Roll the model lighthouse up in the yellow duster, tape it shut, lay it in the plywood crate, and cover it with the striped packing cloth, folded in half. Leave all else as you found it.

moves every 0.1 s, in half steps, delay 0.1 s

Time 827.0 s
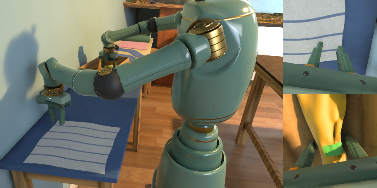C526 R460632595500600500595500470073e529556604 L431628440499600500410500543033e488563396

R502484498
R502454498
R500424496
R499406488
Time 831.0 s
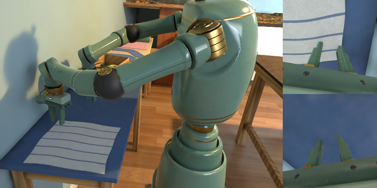C526 R453628487500600500590500457033e496558544 L431628440499600500410500543033e488563396

B500500510
B500501526
B499502542
B498502554
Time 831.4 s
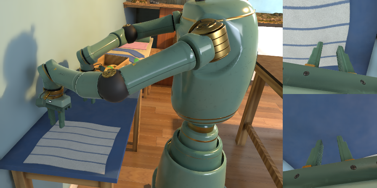C526 R453628480500600500593500462033e493558541 L433628432500600500408500538033e491563392

B498502562
B498502563
B499502558
B499502546
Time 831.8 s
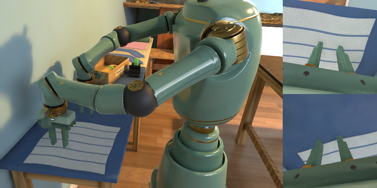C526 R455628458500600500597500477033e484558523 L443628407499600500403500523033e508563376

B499501531
hold
hold
hold
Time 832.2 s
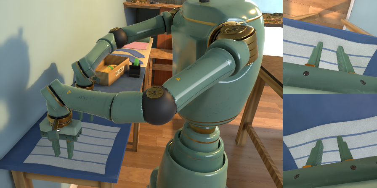C526 R458628445500600500599500487033e481558512 L451628393499600500401499513033e519563369

hold
R502500500 L502502500
R506514500 L502514502
R510528497 L504528502
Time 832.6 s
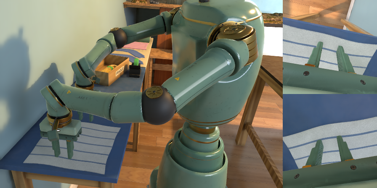C526 R458628445500600500599500487033e481558512 L451628394499600500401500513033e519563369

R512532495 L504532500
R508528496 L502528500
R504526498 L502522502
R502520500 L502518502
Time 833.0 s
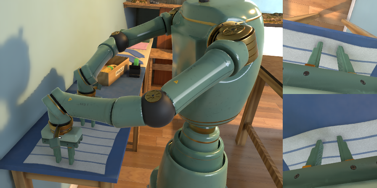C526 R460635444500600500599500487033e483561511 L451635394500600500401500514033e519566371

R502510500 L500510500
R502504500 L500506500500500500497
L500506500500500500496
R502504500500500500489 L500504500500500500490
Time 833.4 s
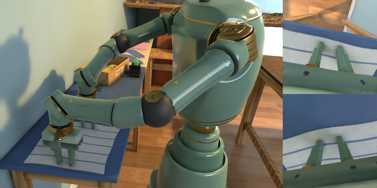C526 R460636444500600500599500487032e483563510 L452636394500600500401500514030e519567371

hold
hold
hold
R498504502500500500490 L502506498500500500490
hold
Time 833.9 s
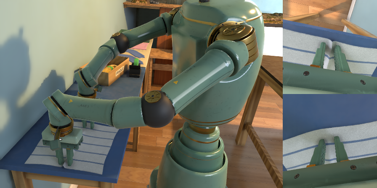C526 R460637444500600500599500487021e483563510 L451636394500600500401500513021e519567371

R498504502500500502497
hold
R500504502500500500503
hold
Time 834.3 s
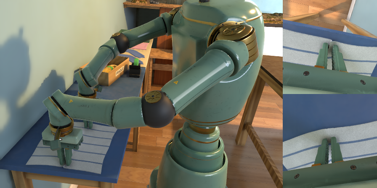C526 R460637444500600499599500487008e483563511 L452636394499600500401499514011e519567371

R500504500502500500495 L502506498500500498495
R500504500502500500495 L502506498500500498495
R498504502500500500495 L500506498500500500500
hold
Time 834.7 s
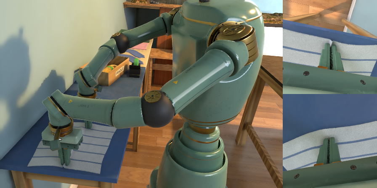C526 R460637444500600500599500487002e483563510 L451636394500600500401500513003e519567372

hold
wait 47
R500492500 L502492500
R500470500 L502470500
R500446500 L500448500
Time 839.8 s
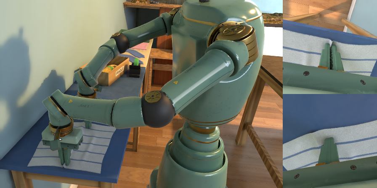C526 R460636444500600500599500487000e483563511 L452636394500600500401500514003e519567371

R502436502 L500436500
R502434502 L500432500
R500430500 L500430500
R500420500 L500420502
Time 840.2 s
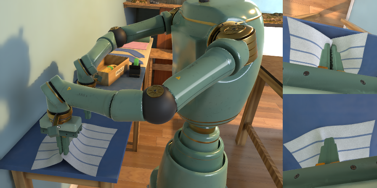C526 R460625445500600500599500487000e480556514 L451625394499600500401499513003e519561368

R502408500 L502408502
R502402500 L502400500
R502400500 L500398500
R500398500502502500500 L500398500
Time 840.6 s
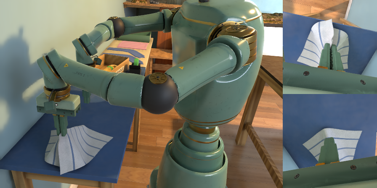C526 R460607445500600499599500487000e478544515 L452607394499600500401499513003e518552365

R500398500 L502398502502500500500
R502408500500500500500 L502408502
R504428500 L502428500
R502452500 L500452502
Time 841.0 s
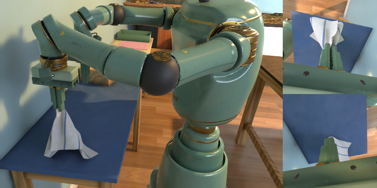C526 R460583444500600500599500486000e477531515 L452583394499600500401499513003e517540364

R500480500 L500480502
hold
hold
hold
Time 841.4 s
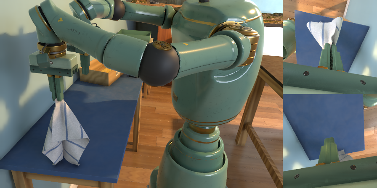C526 R460577444500600500599500487000e478527515 L451577394500600500401500513003e516536364

hold
hold
R502500500 L502498500
hold
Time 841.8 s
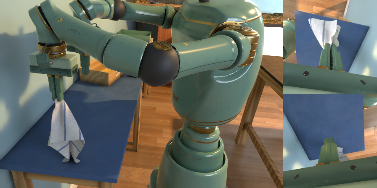C526 R460577444500600500599500487000e478527515 L451577394500600500401500513003e516536364

hold
R502500500
hold
hold
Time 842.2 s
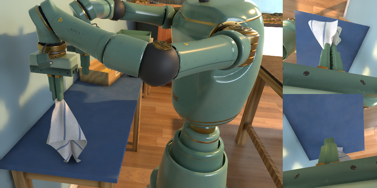C526 R460577444500600500599500487000e478527515 L452577394500600500401500513003e516536364

hold
hold
hold
hold
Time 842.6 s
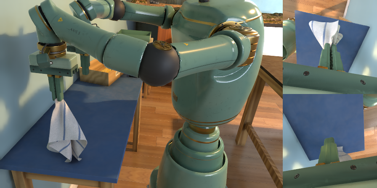C526 R460577444500600500599500487000e478527515 L452577394500600500401500513003e516536364

hold
hold
hold
hold
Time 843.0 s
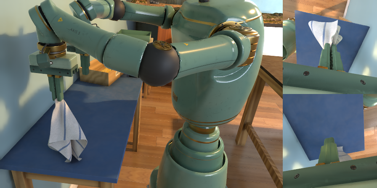C526 R460577444500600500599500487000e478527515 L452577394500600500401500513003e516536364

hold
R502508494488500501525
R501516488476500504540
R499520488470500504540
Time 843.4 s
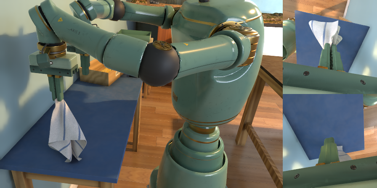C526 R460578444500600497599500487002e477528516 L452577394500600500401500513003e516536364

R499520488468498504540
R499518486468498504536
R501518486468498504529
R501516486470498504500
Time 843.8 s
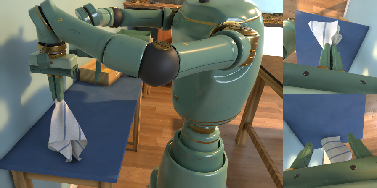C526 R460582441497597477599500487078e476538526 L452577394500600500401500513003e516536364

R499514490474500504500
R500508494484500503500
R502502498494500500500
hold
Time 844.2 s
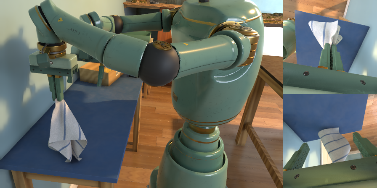C526 R459585439494590457599500487100e476547532 L452577394500600500401500513003e516536364

hold
R502506496492500501503 L502474500
R499512490484500503496 L502450500500502500500
R499514490480500503500 L502444502500514500500
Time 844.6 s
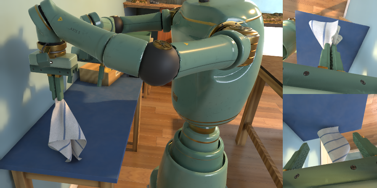C526 R459585438494589455599500487103e476548533 L452575394500600500401500513003e516534364

R501514490480500501500 L502452502500528500500
R501514488480498503500 L502466502500534500500
R499514488480500503495 L504478502500536500500
R499514488480500503500 L504486502500536500500
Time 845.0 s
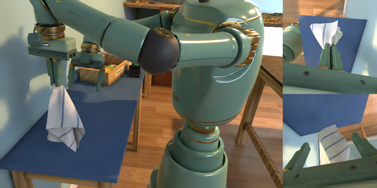C526 R459589436493581442599500488096e478556537 L452565394500600500405500530003e516529365

R501512490480500503500 L504488502500536500500
R501512490478500503500 L502488500498536500500
R501514488478500501496 L502490500498536500500
R501514488480500501500 L504490502500534500500
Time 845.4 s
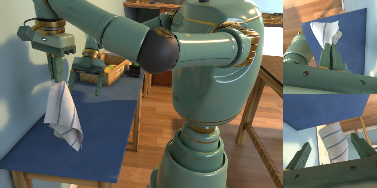C526 R459591433491573432599500487091e481565540 L452562394500600500415500552003e515529366

R499512490480500503497 L504490500500536500500
R501512490480500503500 L504488500500536500500
R501512490478500503500 L502488502500536500500e502490500
R499512490480498503500 L502490500500536500500e502488500
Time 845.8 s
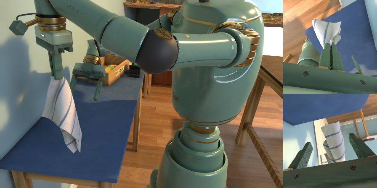C526 R458594431490562422599500487084e485573543 L453560394500600500432500573003e515530366

R499512490482498501496 L504490500500536500500e500490500
R501510490482500501500 L504490500500534500500e500490500
R501510492482500503500 L502490500500530500500e502488500
L502492502500518500500e502490500
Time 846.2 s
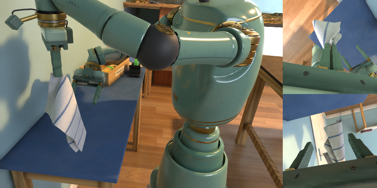C526 R458597429489548413599500488080e490579544 L453558394500600500457500590003e515527366

R502500500496500500500
L502500500
R500500500
hold
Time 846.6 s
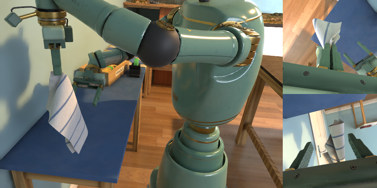C526 R458598428489544411599500488080e491581544 L453557394500600500465500594003e516526366

hold
hold
hold
hold
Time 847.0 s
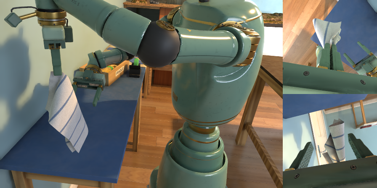C526 R458598428489544411599500488080e491581544 L453557394500600500465500594003e516526366

hold
hold
hold
hold
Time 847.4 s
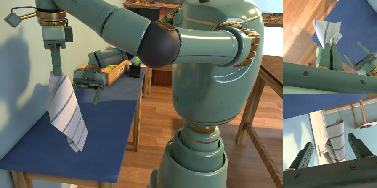C526 R458598428489544411599500488080e491581544 L453557394500600500465500594003e516526366

hold
hold
hold
hold
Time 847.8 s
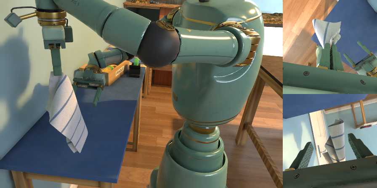C526 R458598428489544411599500488080e491581544 L453557394500600500465500594003e516526366

hold
hold
hold
hold
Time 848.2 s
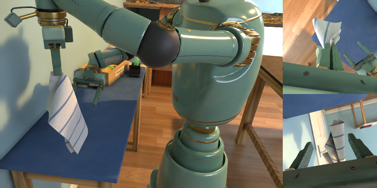C526 R458598428489544411599500488080e491581544 L453557394500600500465500594003e516526366

hold
hold
hold
hold
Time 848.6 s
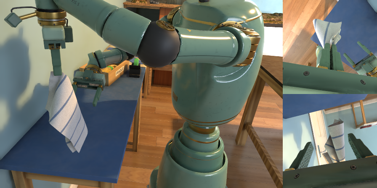C526 R458598428489544411599500488080e491581544 L453557394500600500465500594003e516526366

hold
hold
hold
hold
